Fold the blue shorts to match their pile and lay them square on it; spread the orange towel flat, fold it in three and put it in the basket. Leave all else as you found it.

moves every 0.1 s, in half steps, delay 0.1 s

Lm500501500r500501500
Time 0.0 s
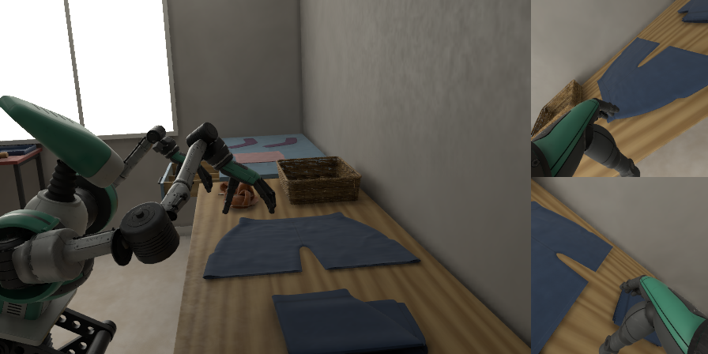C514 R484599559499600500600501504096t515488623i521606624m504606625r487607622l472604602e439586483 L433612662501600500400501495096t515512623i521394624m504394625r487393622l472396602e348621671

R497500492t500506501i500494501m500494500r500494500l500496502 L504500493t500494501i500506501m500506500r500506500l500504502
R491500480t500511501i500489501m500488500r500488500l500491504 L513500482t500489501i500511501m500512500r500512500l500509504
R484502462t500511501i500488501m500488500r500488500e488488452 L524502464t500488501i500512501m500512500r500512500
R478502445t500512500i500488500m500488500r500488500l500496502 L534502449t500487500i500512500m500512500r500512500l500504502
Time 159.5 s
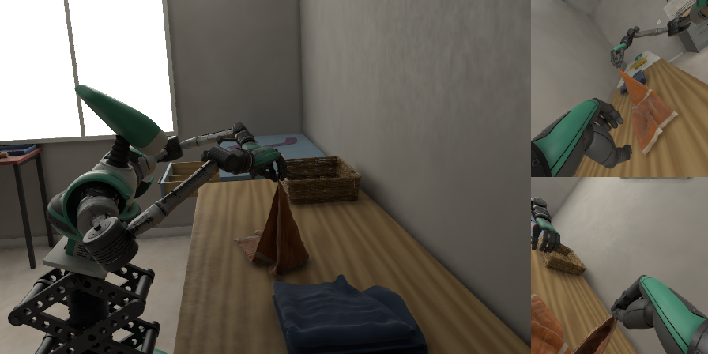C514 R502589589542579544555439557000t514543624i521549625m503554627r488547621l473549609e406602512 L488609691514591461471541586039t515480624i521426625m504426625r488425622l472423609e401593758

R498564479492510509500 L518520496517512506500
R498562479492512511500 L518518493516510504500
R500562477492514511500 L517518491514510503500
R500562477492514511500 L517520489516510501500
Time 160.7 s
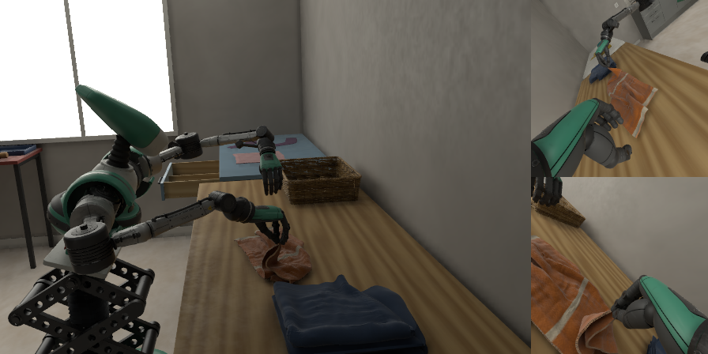C514 R503629574530594518582465545000t514543624i521549625m503554627r488547621l473549609e398603510 L498624685501600491491509599039t515480624i521426625m504426625r488425622l472423609e423589742

R500552480493512510500 L513522482511510500500e524496473
R498540484493510507500 L508518486510506501500
R499526490494508506500 L504512490508504500500
R499514496 L503506494
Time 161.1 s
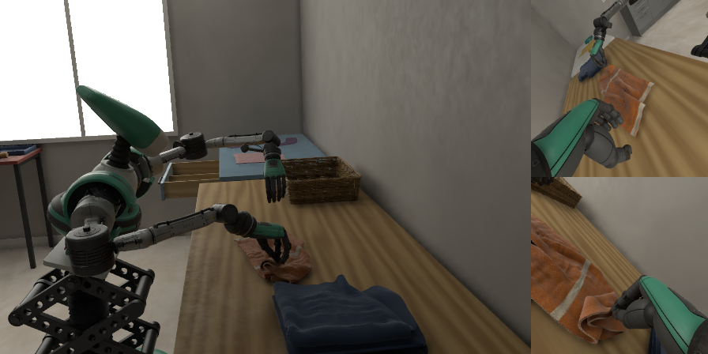C514 R502639570525596511588473540000t514543624i521549625m503554627r488547621l473549609e398604510 L500629682500600499496501600039t515480624i521426625m504426625r488425622l472423609e427588737

hold
R500500500
hold
Rt505533483m501488494
Rt504521490i499492496m501495496r499507501l498506501
R500498500t502495499i500510501m501510500r499516502l498518501 L499500501
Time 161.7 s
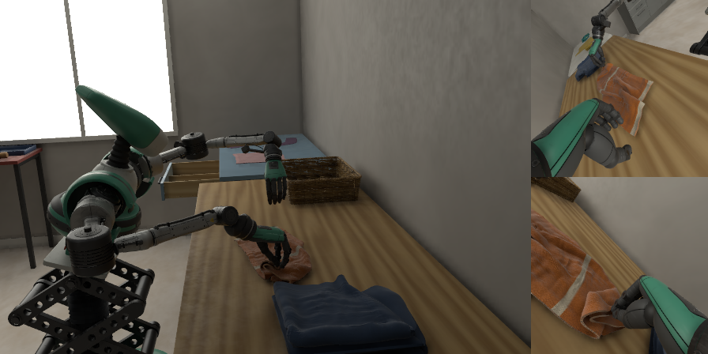C514 R502641570524597510588474539000t514544624i521550625m503555627r487548621l472550610e398604510 L501629681500600500497500600039t515480624i521426625m504426625r488425622l472423609e427588737

Rt501479500i501520501m501516499r499526502l498523500
Rt501476501i501521500m501514499r500517500l501518499
Rt500480500i499515499m500512499r501508498
Rt500491500i499507499r501505498l502505499
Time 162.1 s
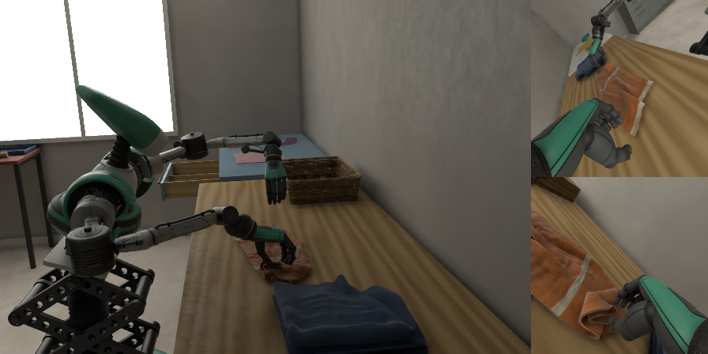C514 R503641570524597510588474539030t516524624i522570626m504570625r487571623l471573610e399604510 L501630681500600500497500600039t515480624i521426625m504426625r488425622l472423609e427588737

Rt499497500l501503500
Rm500501500r500503500
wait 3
R500498500
hold
R500496500
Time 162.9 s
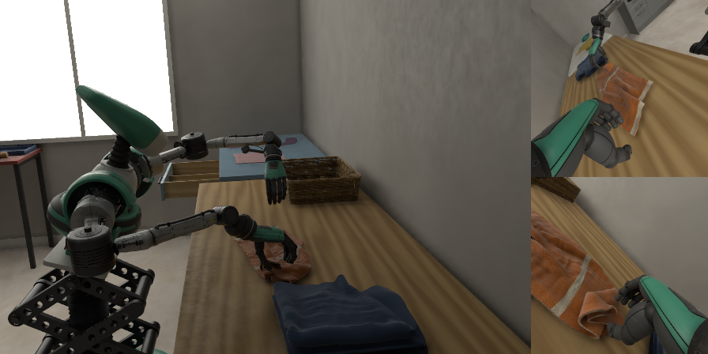C514 R503641570524597510588474539041t515519624i521574625m504575625r487575621l473577609e399604510 L501630681500600500497500600039t515480624i521426625m504426625r488425622l472423609e427588737

hold
hold
hold
R494482500500504503500 L500500497
R490464501499508504500 L500500494
